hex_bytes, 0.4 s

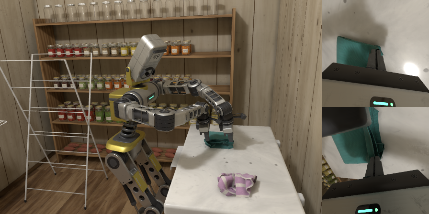R 229 630 1405, 20 94 28, -21 32 -92, 2. L 352 631 1377, 24 94 26, -21 31 -93, 2. Base. Camera 1535, -1 30 95, 100 4 0

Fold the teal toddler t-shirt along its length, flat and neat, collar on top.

8226946AF80087180FF4683F6956A87CA7C07D5F39800800800
